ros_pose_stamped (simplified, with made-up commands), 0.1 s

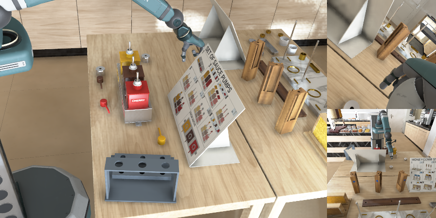R 795 -108 955, 1 7 -100, 96 -26 -1, 40, tips 15 9 124, 16 84 126, 6 44 74. Base. Camera 24 -1144 1723, 41 65 -64, 88 -48 7
pose: {position: {x: 0.7950, y: -0.1080, z: 0.9554}, orientation: {x: -0.794, y: -0.607, z: -0.024, w: 0.027}}
gripper: {position: 0.0400}
thumb: {thumb_x: 0.0152, thumb_y: 0.0092, thumb_z: 0.1242}
index: {index_x: 0.0157, index_y: 0.0845, index_z: 0.1256}
middle: {middle_x: 0.0065, middle_y: 0.0439, middle_z: 0.0741}
base: {forward: 0.0000, left: 0.0000, turn_left: 0.000}

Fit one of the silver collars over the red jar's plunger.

pose: {position: {x: 0.8107, y: -0.1041, z: 0.9043}, orientation: {x: -0.792, y: -0.610, z: -0.026, w: 0.022}}
thumb: {thumb_x: 0.0154, thumb_y: 0.0090, thumb_z: 0.1242}
index: {index_x: 0.0157, index_y: 0.0846, index_z: 0.1256}
middle: {middle_x: 0.0065, middle_y: 0.0439, middle_z: 0.0742}
